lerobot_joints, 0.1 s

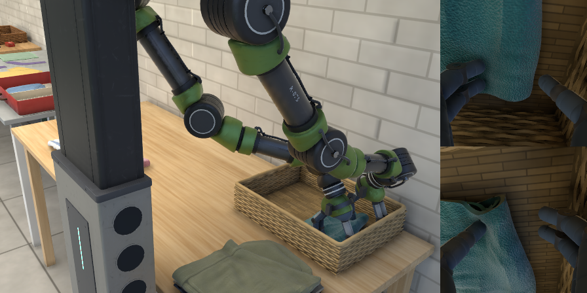R joints 7 29 46 40 -82 75, 616 -214 37, 0 0 -100, 0 -100 0, 58, tips 0 -40 146, 12 35 146, -12 35 147. L joints -44 26 51 36 -52 118, 459 -215 37, 0 0 -100, 0 -100 0, 59, tips 0 37 145, 12 -39 147, -12 -39 146. Torso joints 755. Base. Camera -437 -808 777, 57 71 -41, 78 -62 2
{"right_j1.pos": 6.7, "right_j2.pos": 29.2, "right_j3.pos": 45.6, "right_j4.pos": 40.1, "right_j5.pos": -82.4, "right_j6.pos": 75.0, "right_grip.pos": 46, "right_thumb_x.pos": 0.0, "right_thumb_y.pos": -39.7, "right_thumb_z.pos": 145.7, "right_index_x.pos": 11.5, "right_index_y.pos": 35.1, "right_index_z.pos": 146.4, "right_middle_x.pos": -11.5, "right_middle_y.pos": 34.9, "right_middle_z.pos": 146.6, "left_j1.pos": -44.1, "left_j2.pos": 26.1, "left_j3.pos": 50.6, "left_j4.pos": 35.6, "left_j5.pos": -52.2, "left_j6.pos": 117.9, "left_grip.pos": 47, "left_thumb_x.pos": 0.0, "left_thumb_y.pos": 36.6, "left_thumb_z.pos": 145.1, "left_index_x.pos": 11.5, "left_index_y.pos": -39.1, "left_index_z.pos": 146.6, "left_middle_x.pos": -11.5, "left_middle_y.pos": -39.3, "left_middle_z.pos": 146.3, "t1.pos": 754.9, "forward.pos": 0.0, "left.pos": 0.0, "turn_left.pos": 0.0}

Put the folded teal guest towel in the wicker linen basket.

{"right_j1.pos": 6.9, "right_j2.pos": 29.2, "right_j3.pos": 45.6, "right_j4.pos": 40.0, "right_j5.pos": -82.5, "right_j6.pos": 74.9, "right_grip.pos": 44, "right_thumb_x.pos": 0.0, "right_thumb_y.pos": -37.6, "right_thumb_z.pos": 145.7, "right_index_x.pos": 11.5, "right_index_y.pos": 34.8, "right_index_z.pos": 146.3, "right_middle_x.pos": -11.5, "right_middle_y.pos": 35.2, "right_middle_z.pos": 146.7, "left_j1.pos": -44.2, "left_j2.pos": 26.4, "left_j3.pos": 50.1, "left_j4.pos": 35.7, "left_j5.pos": -52.0, "left_j6.pos": 117.8, "left_grip.pos": 45, "left_thumb_x.pos": 0.0, "left_thumb_y.pos": 36.3, "left_thumb_z.pos": 145.1, "left_index_x.pos": 11.5, "left_index_y.pos": -37.0, "left_index_z.pos": 146.8, "left_middle_x.pos": -11.5, "left_middle_y.pos": -37.3, "left_middle_z.pos": 146.4, "t1.pos": 754.9, "forward.pos": 0.0, "left.pos": 0.0, "turn_left.pos": 0.0}
